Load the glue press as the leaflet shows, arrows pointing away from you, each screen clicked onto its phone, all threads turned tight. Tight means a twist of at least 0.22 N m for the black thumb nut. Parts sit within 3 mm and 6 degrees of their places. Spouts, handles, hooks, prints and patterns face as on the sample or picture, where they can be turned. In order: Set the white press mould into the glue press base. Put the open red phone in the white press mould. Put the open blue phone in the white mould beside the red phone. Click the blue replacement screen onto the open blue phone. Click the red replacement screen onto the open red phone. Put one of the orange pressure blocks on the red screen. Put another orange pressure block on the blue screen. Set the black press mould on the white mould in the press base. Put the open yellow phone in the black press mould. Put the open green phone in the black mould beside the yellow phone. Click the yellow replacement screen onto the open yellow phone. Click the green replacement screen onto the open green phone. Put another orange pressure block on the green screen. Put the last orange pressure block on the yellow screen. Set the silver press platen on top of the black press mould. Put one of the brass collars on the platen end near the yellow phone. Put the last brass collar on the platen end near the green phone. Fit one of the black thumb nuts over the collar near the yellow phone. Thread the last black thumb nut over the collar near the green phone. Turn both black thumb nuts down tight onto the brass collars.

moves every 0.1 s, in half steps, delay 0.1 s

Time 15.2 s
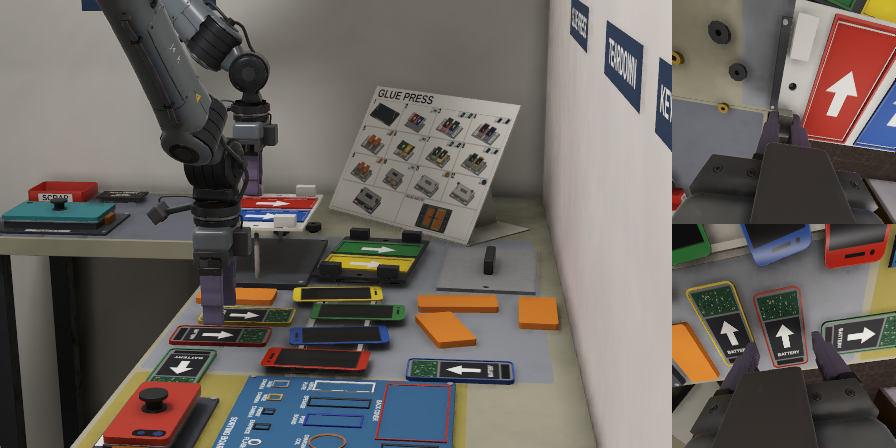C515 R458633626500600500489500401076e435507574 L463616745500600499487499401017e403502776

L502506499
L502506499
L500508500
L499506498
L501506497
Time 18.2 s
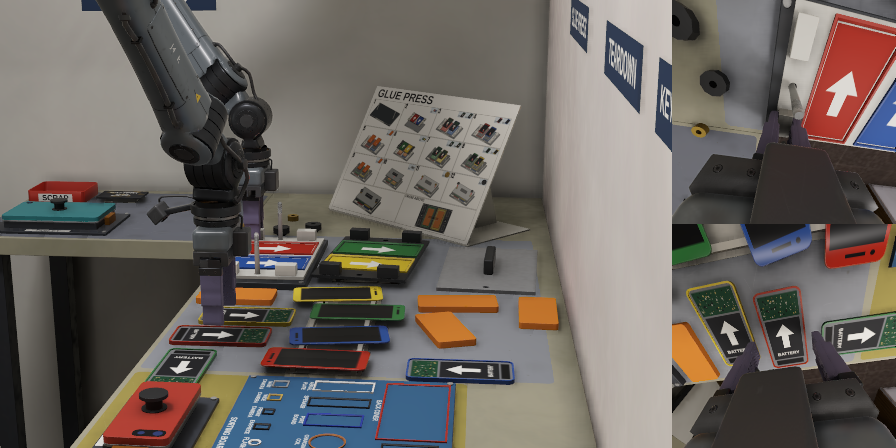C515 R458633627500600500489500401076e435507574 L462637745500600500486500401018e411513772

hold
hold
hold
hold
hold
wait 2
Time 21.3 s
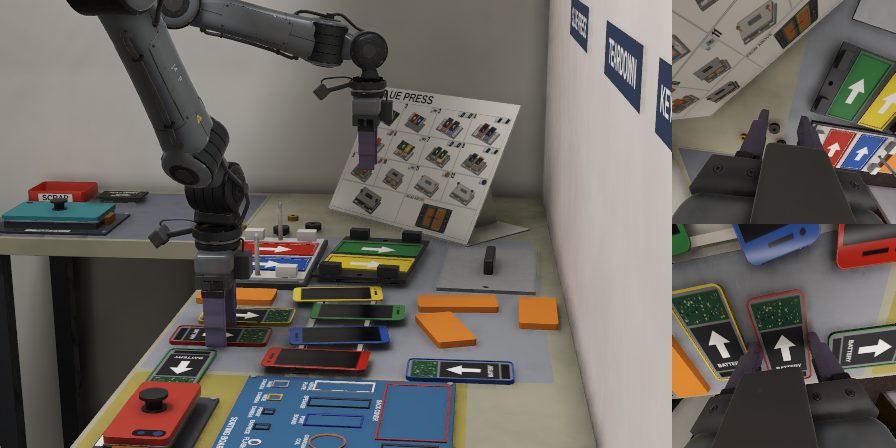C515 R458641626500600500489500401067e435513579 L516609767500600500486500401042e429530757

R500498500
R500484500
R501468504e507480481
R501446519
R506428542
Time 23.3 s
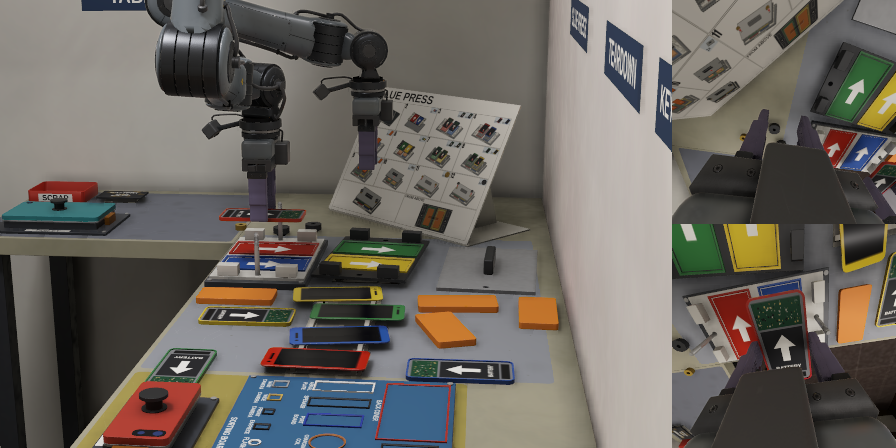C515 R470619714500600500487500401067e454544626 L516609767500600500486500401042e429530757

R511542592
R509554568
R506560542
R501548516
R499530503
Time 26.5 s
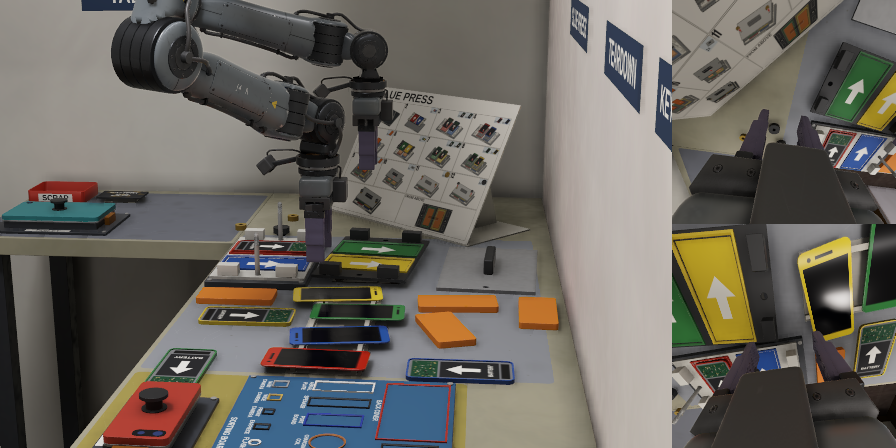C515 R496628678500600500487500401078e439539619 L515609767500600500486500401042e429530757

R548498406
R548498406
R548498406
R548498406
R547500404
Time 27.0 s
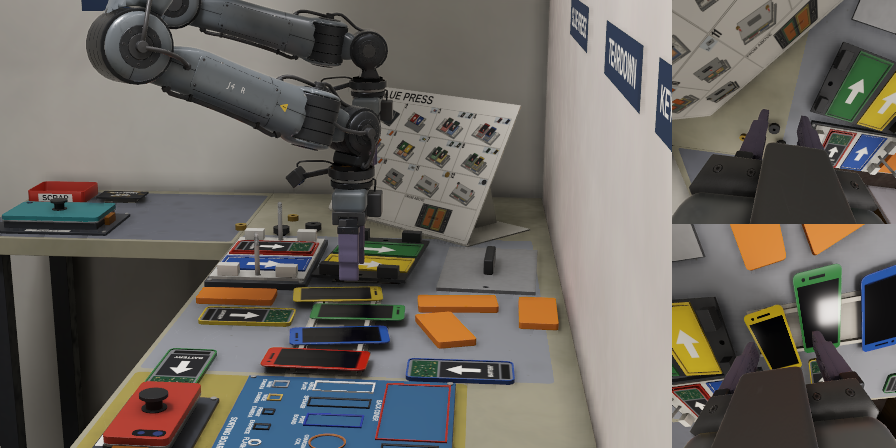C515 R508628655500600501487501401078e431538622 L515609767500600500486500401042e429530757

R548500406
R548498406
R548498406
R547498404
R548498406500498500500
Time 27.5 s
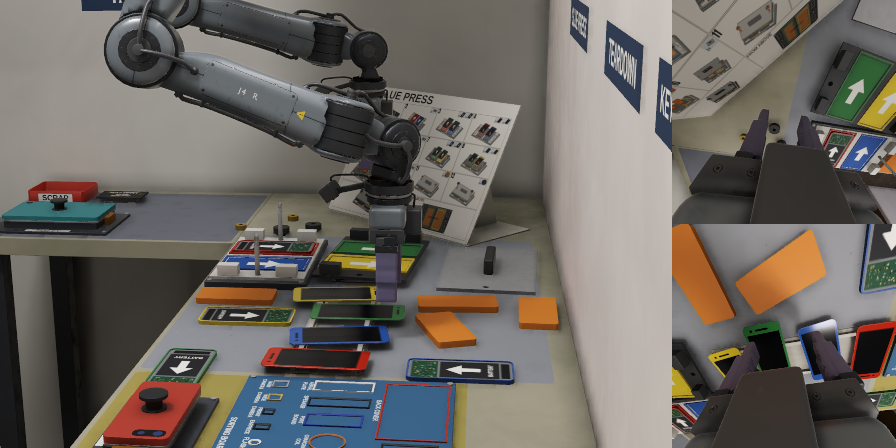C515 R521628628500600501487501401078e438541629 L515609767500600500486500401042e429530757

R548500406
R548502406e562508473
R548504406
R547506404
R542514415
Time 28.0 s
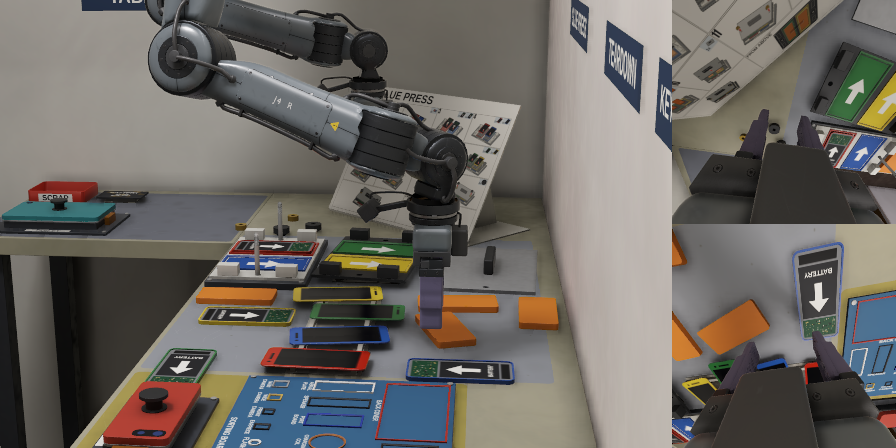C515 R533629602500600501488501401078e456543622 L516609767500600500486500401042e429530757

R536518428
R522520454
R510520479
R502514496
hold
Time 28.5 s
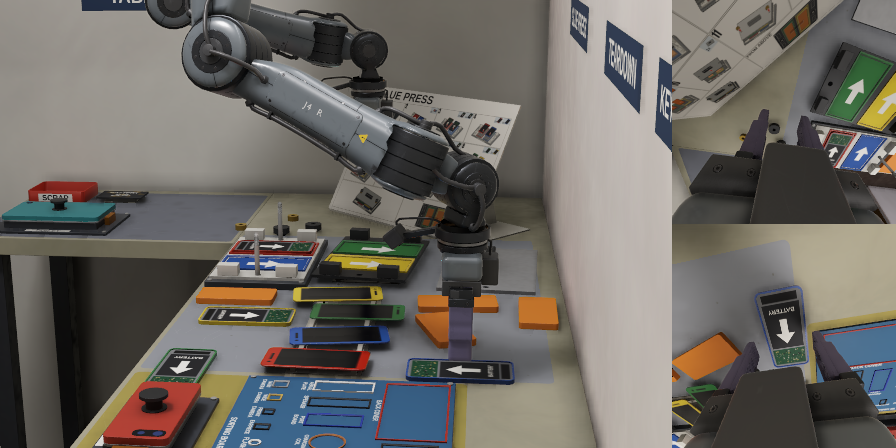C515 R539633591500600501488501401078e465541615 L515609767500600500486500401042e429530757

R500500500
hold
hold
hold
R500508500
R499516498
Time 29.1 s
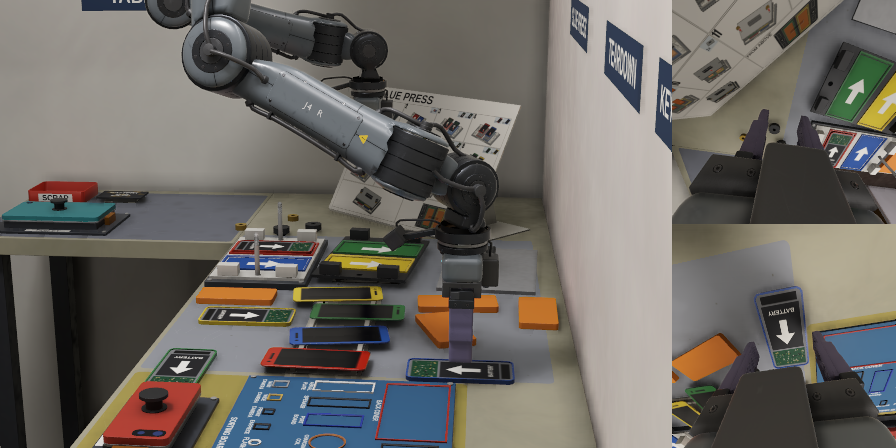C515 R539634591500600501488500401078e465541614 L515609767500600500486500401042e429530757

R499526498
R499534498
R500530500
R502518499
hold
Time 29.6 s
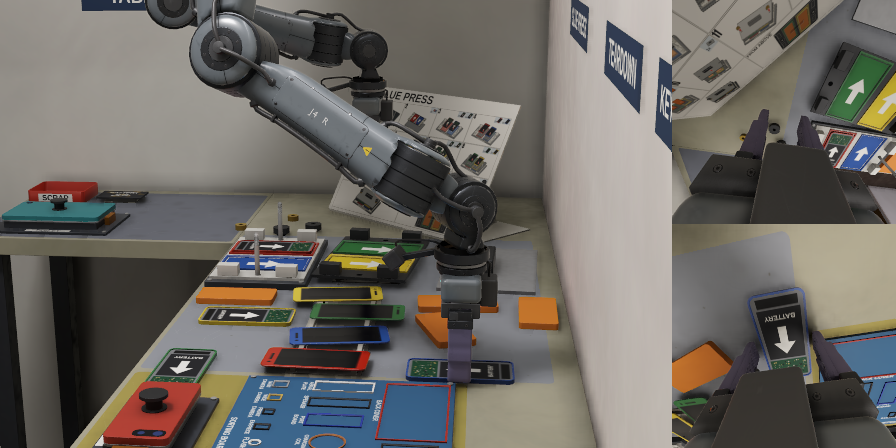C515 R539640590499600500488500401077e467540613 L515609767500600500486500401042e429530757

R500510500502500499479
R500508500502500499500
hold
R500508500
hold
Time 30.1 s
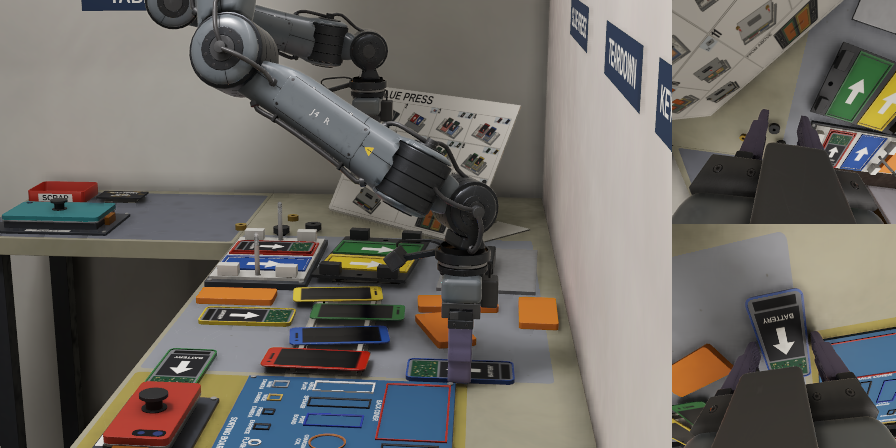C515 R539640589499600499487498401067e467540613 L516609766500600500486500401042e429530757

hold
hold
hold
R499500503
hold
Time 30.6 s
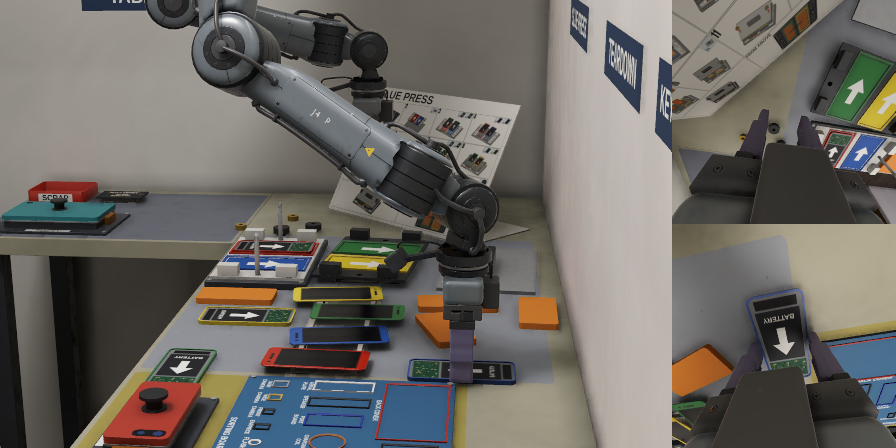C515 R539641590500600500487500401067e468540613 L516609767500600500486500401042e429530757

hold
hold
R500500500500500500510
hold
hold
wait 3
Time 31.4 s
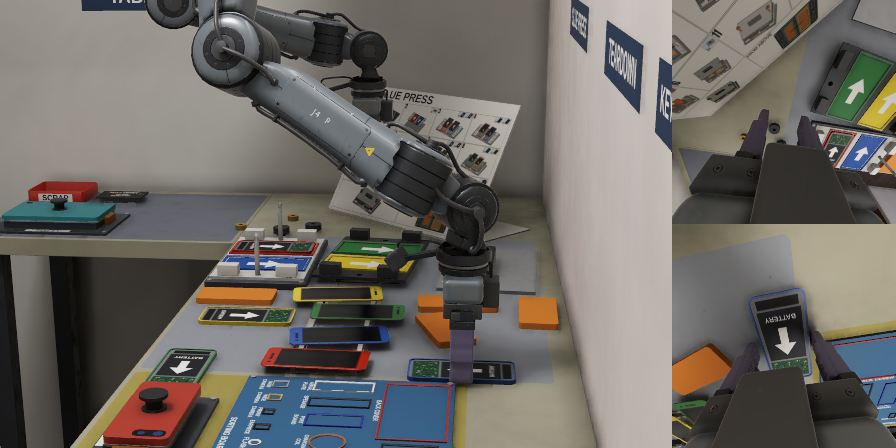C515 R539641591500600500487500401076e467540613 L516609767500600500486500401042e429530757

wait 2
R498498497
R496492498
R496476498
R499464498
R501470502
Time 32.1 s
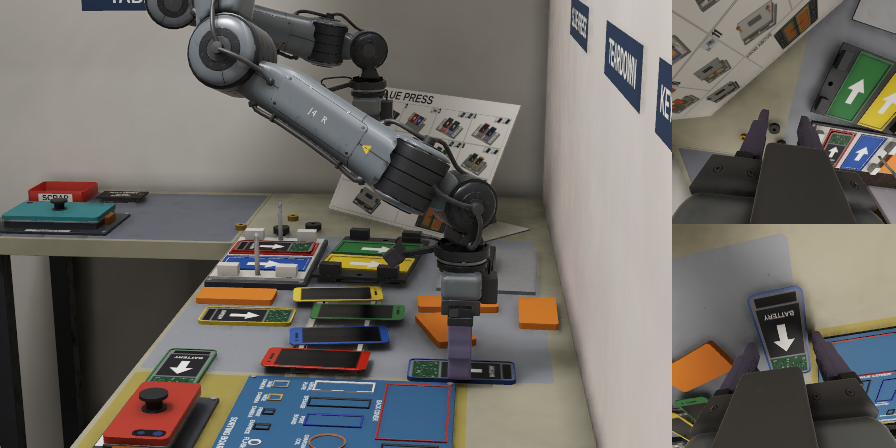C515 R539637590500600500487500401077e465541614 L515609767500600500486500401042e429530757

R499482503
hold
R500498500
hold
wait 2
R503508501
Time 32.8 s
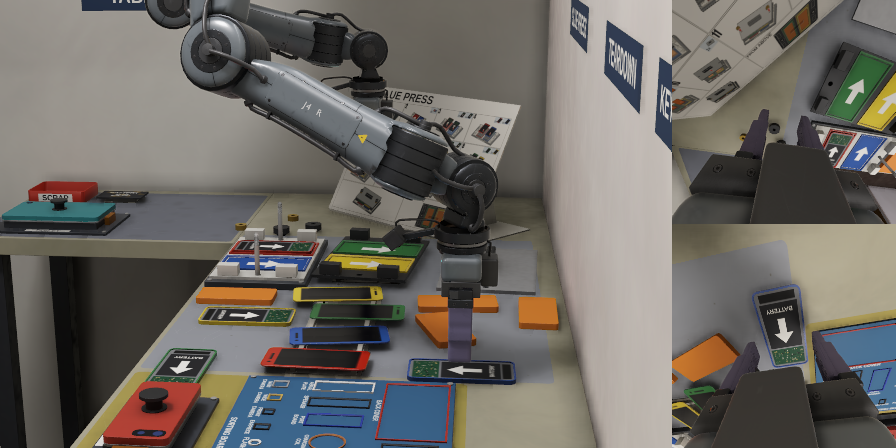C515 R539633590500600500487500401077e464541615 L515609767500600500486500401042e429530757

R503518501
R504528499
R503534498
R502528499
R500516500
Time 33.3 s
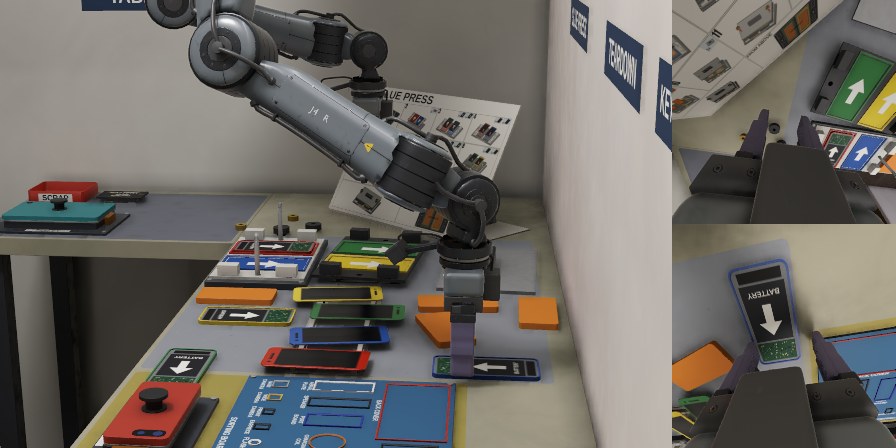C515 R539640590500600500487500401077e468540613 L516609767500600500486500401042e429530757

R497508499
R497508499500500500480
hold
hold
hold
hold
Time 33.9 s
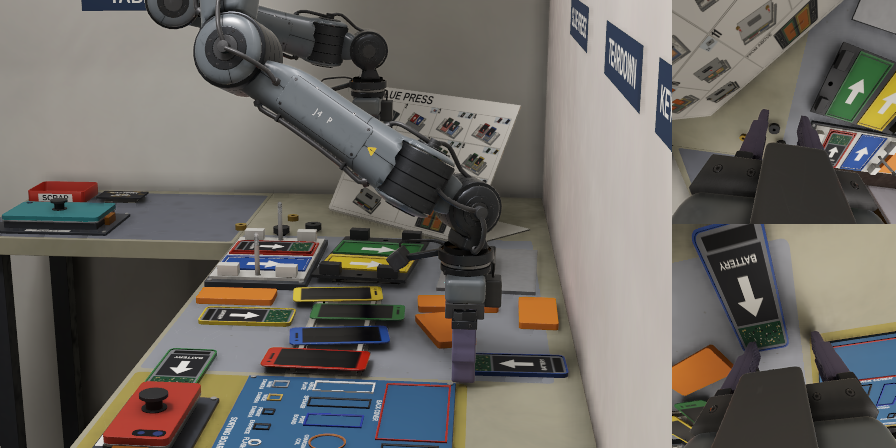C515 R540640590500600501488501401060e469540613 L516609767500600500486500401042e429530757

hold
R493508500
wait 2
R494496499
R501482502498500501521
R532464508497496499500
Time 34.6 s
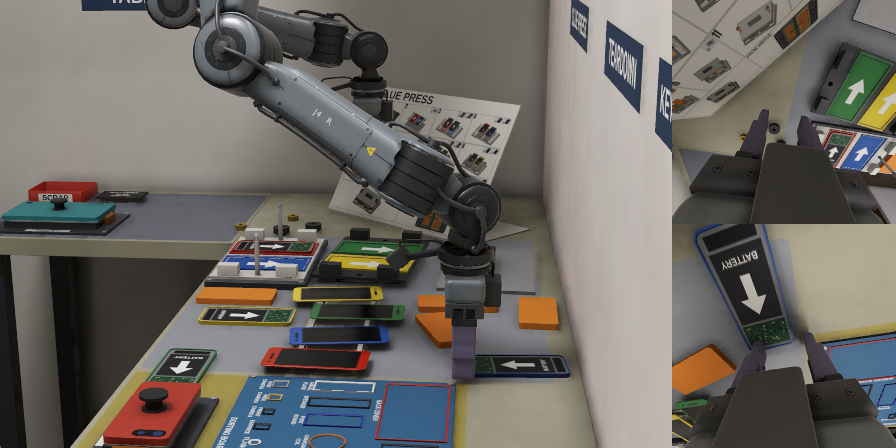C515 R540639590500600501488501401057e468540613 L515609767500600500486500401042e429530757

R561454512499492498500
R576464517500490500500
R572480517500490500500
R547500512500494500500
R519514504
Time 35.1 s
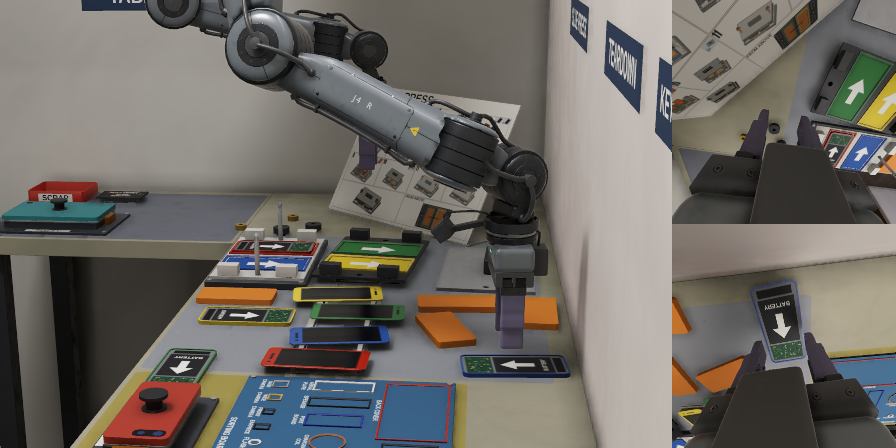C515 R557632594500600500495500400067e480538614 L516609767500600500486500401042e429530757

R504512499
R501504502500500500500
R500500500
hold
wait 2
R500508500
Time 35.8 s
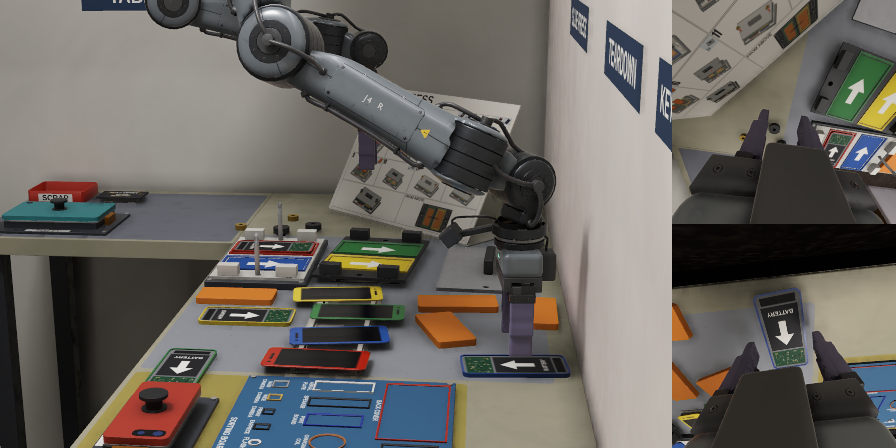C515 R557633594500600500495500400078e482538613 L515609767500600500486500401042e429530757

R499518498
R500528500
R498534501
R498528501
R499518498
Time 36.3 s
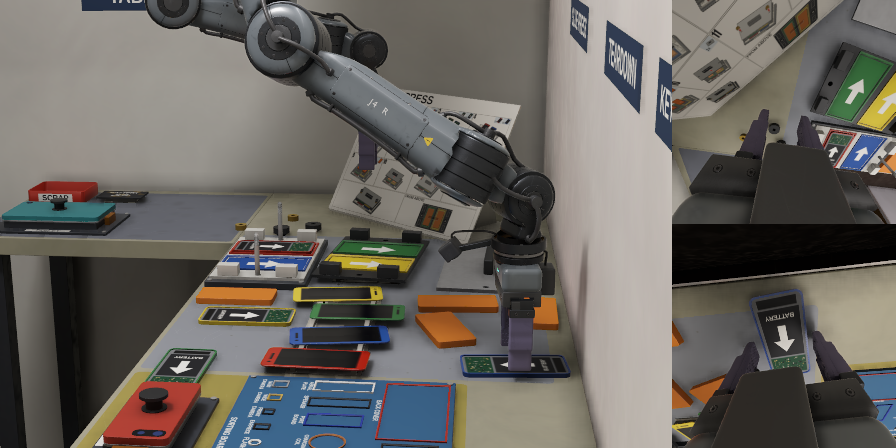C515 R557640594500600500495500400078e486537613 L515609767500600500486500401042e429530757

hold
R500502500
hold
R500500500500500500479
hold
R500500500
hold
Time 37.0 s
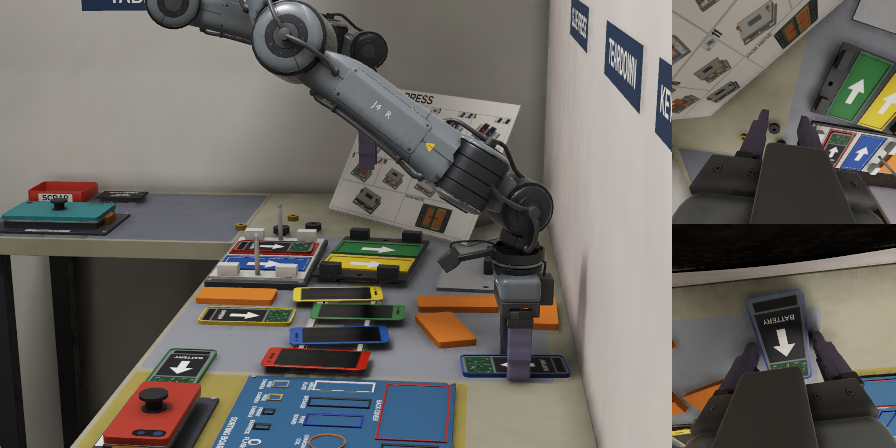C515 R557641594500600500495500400072e486536613 L515609767500600500486500401042e429530757

hold
hold
hold
hold
R499486503
R492472510500498500500
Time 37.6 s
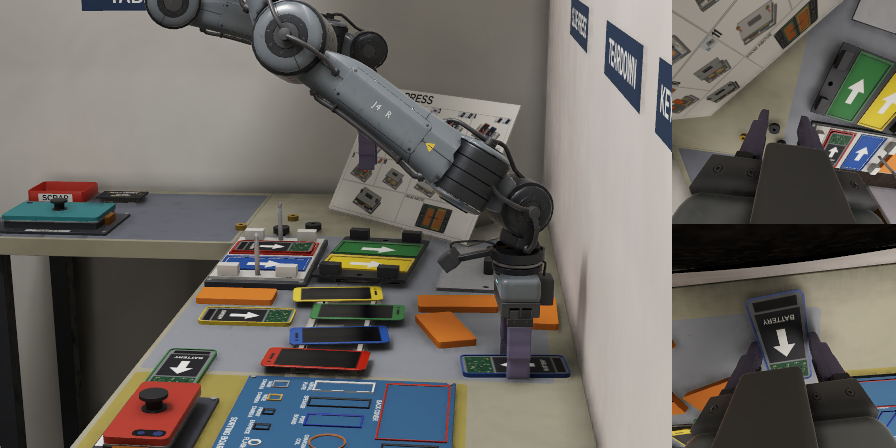C515 R557640594500600500495500400067e485537613 L516609767500600500486500401042e429530757

R473466532500492500500
R454466554500486500500
R443470569500474500500
R441474573500458500500
R441476573501444502500
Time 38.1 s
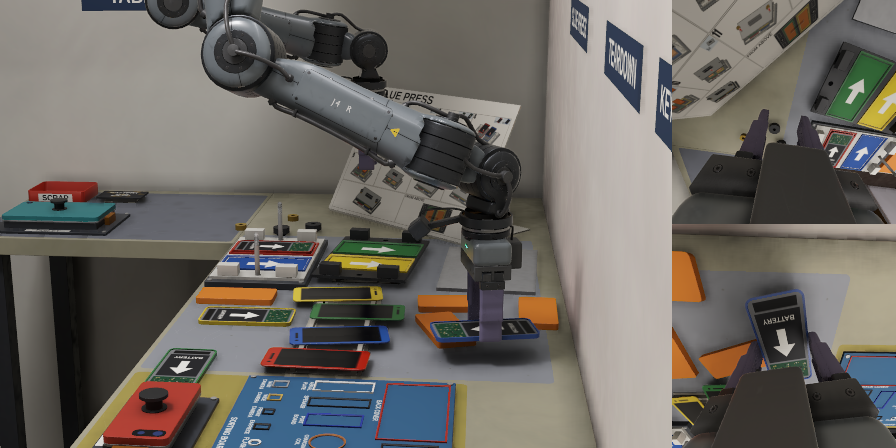C515 R545631609501600500517500401067e466542617 L515609767500600500486500401042e429530757

R441478573501436502500
R440480572500430500500
R439482574500426500500
R439482574501426502500
R441482573501428502500
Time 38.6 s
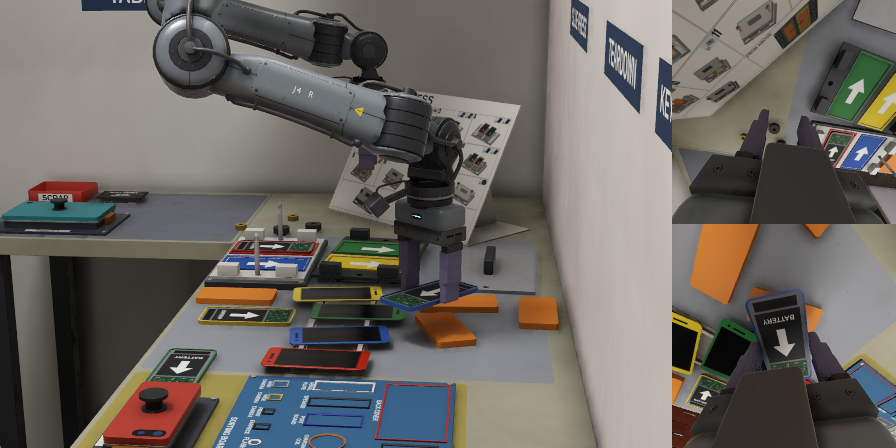C515 R529625630500600500574500433067e451540613 L515609767500600500486500401042e429530757

R441482573500428500500
R439482574500428500500
R439482574501428502500
R441482573501428502500
R441482573500428500500
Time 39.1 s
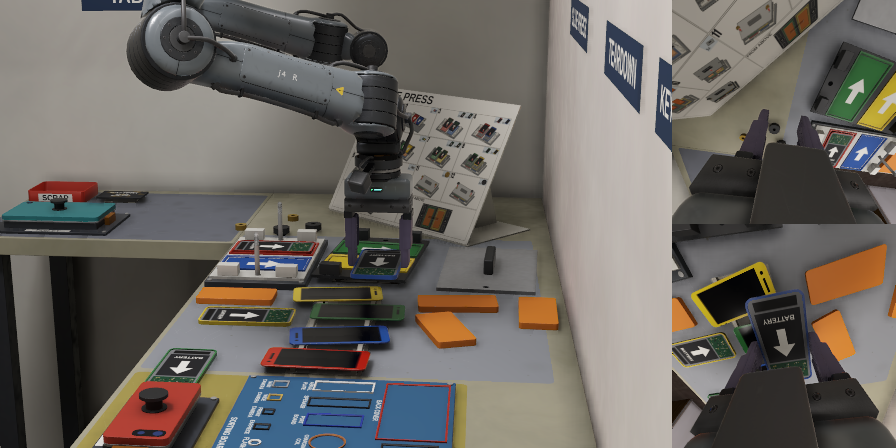C515 R512620651500600500600500497067e448536605 L515609767500600500486500401042e429530757

R441482573500430500500
R441482573501430502500
R442482575501428502500
R440482576500428500500
R439482574500428500500
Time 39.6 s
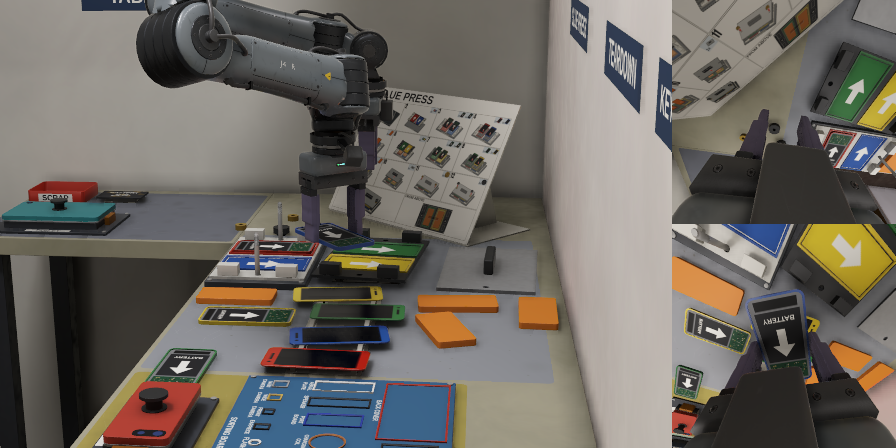C515 R495615672500600500578500562067e454536603 L516609767500600500486500401042e429530757

R439482574501428502500
R442482575501432502500
R441482573500438500500
R439484574500446500500
R441498573500458500500
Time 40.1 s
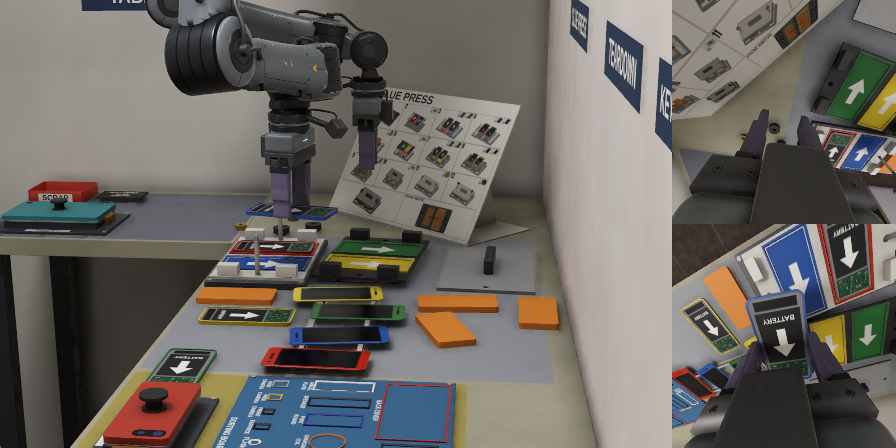C515 R478610692500600500527500596067e460541614 L515609767500600500486500401042e429530757

R446518570501472502500
R459550551501486502500
R476578528
R491586508
R498576501
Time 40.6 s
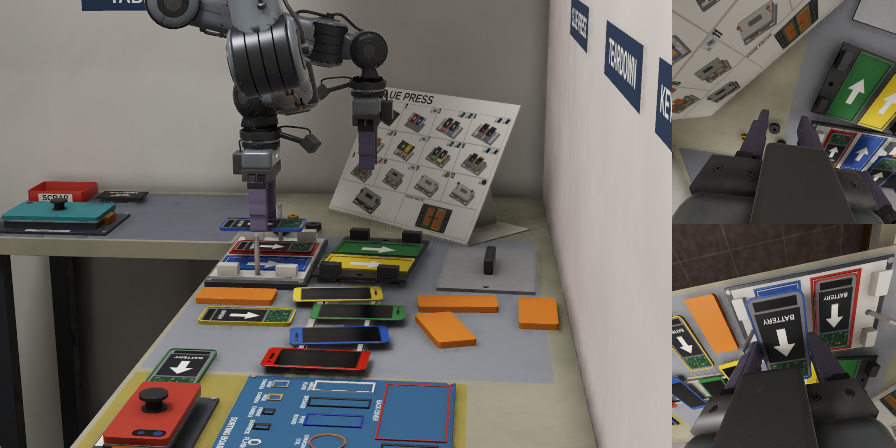C515 R469628704500600500513500599067e480541625 L516609767500600500486500401042e429530757

R502554499
R502532499
R500514500500500500500
hold
hold
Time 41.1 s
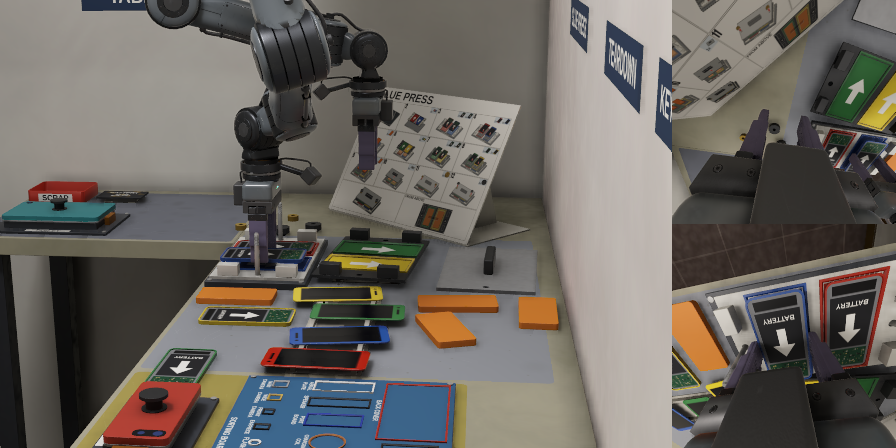C515 R469634704500600500513500599067e485541627 L515609767500600500486500401042e429530757

R503504501
R503510501
R501512502
R500512500500502500510
R500506500500500500508
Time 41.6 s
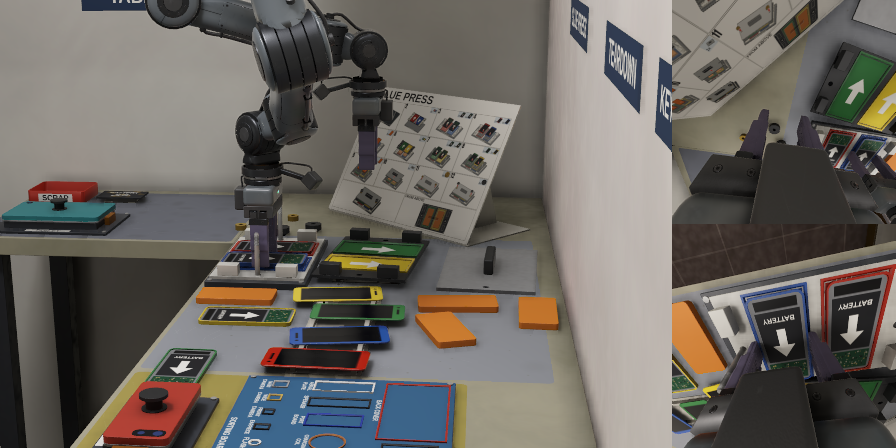C515 R469637704500600500514500599067e485541628 L515609767500600500486500401042e429530757

hold
hold
hold
hold
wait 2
R500488500
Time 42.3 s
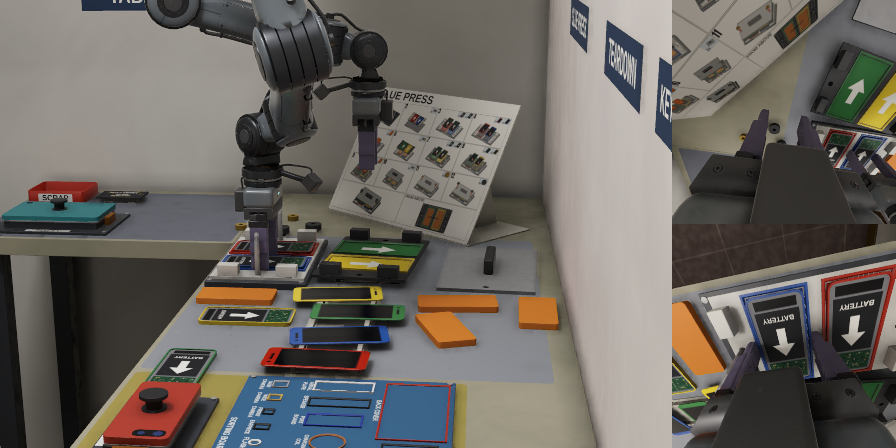C515 R469637704500600500513500599075e485541628 L515609767500600500486500401042e429530757

R500470500
R500444500
R499424498
R502414489
R508418473
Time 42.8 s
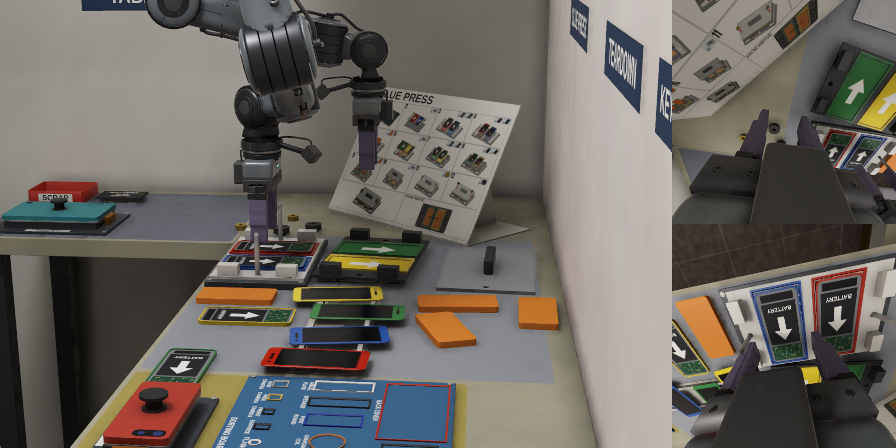C515 R470620704500600500513500599075e477542622 L516609767500600500486500401042e429530757

R522458442
R531498417500498500500
R539514404499496498500
R535518405500494500503
R530520408501494502500
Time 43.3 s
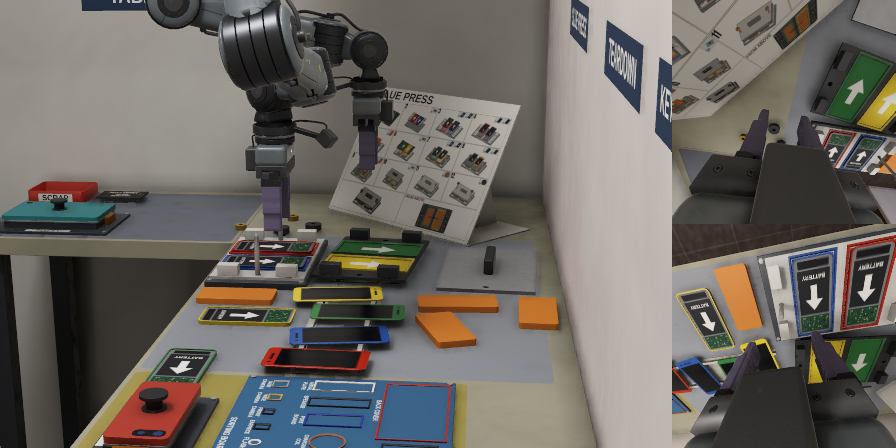C515 R477617682500600500510500599075e479534603 L516609767500600500486500401042e429530757

R533520406500494500500e527446422
R535518405500494500500
R533518406500492500500
R534518407500492500500
R533518408500494500500
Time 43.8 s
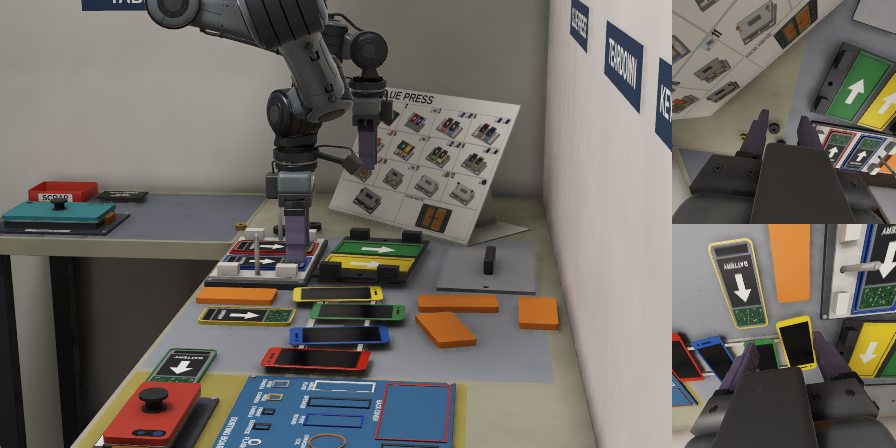C515 R487622656500600500504500600078e484519583 L516609767500600500486500401042e429530757

R533518406500494500500
R534520407500494500500
R534520407500494500500
R534522410500494500500
R529524418
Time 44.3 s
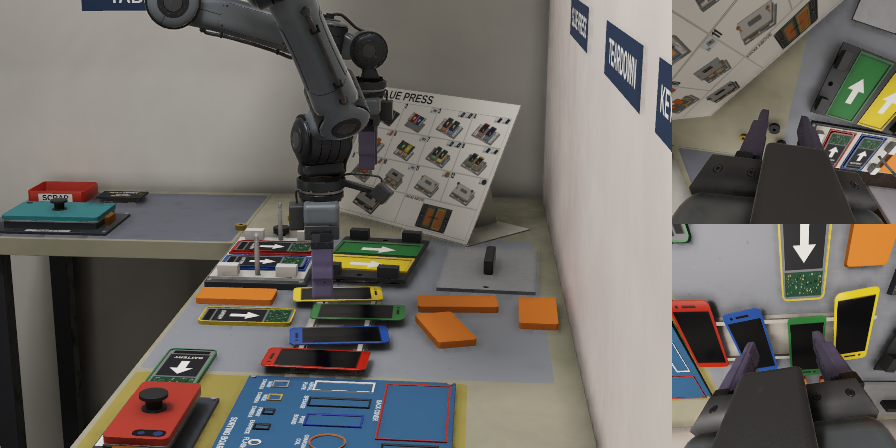C515 R496628630500600500498500600078e481507572 L515609767500600500486500401042e429530757

R526524430
R516524456
R507520481
R501512497500498500500
hold
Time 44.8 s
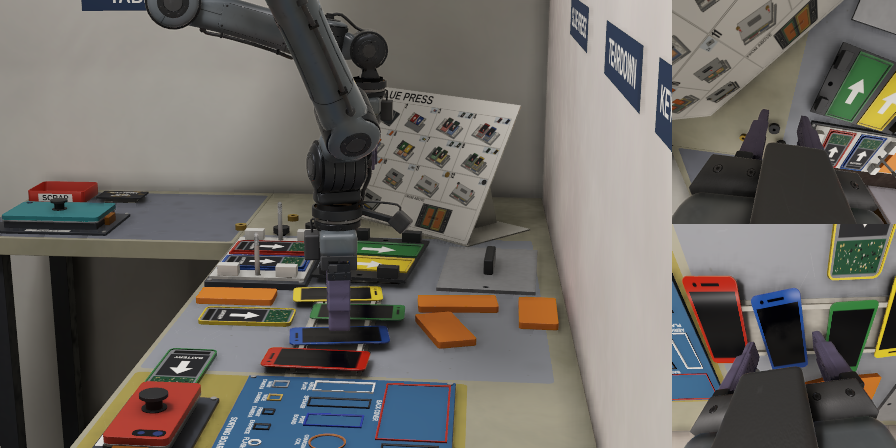C515 R500633619500600500497500600078e481506571 L515609767500600500486500401042e429530757

hold
R500512500
R502526499
R500528500
R500522500
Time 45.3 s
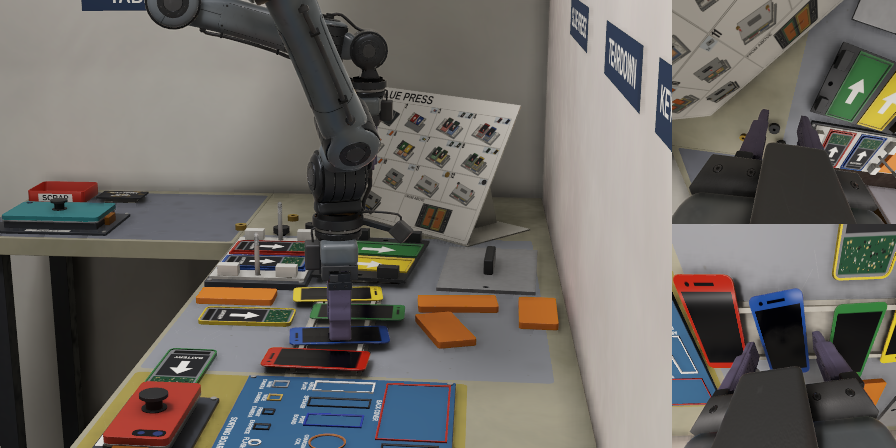C515 R500638619500600500497500600078e481508573 L516609767500600500486500401042e429530757

R500514500
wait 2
R500498500500500500479
hold
R500500500
hold
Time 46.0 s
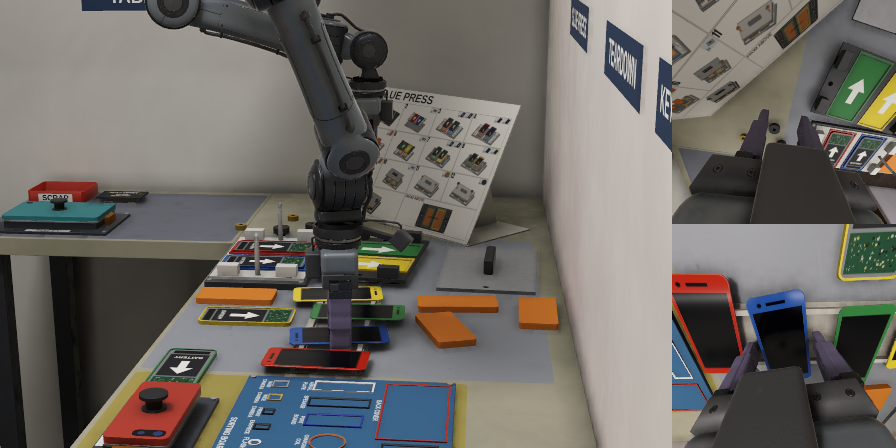C515 R500639619500600500497500600078e482509574 L515609767500600500486500401042e429530757

hold
hold
hold
hold
R498486501
R497472507
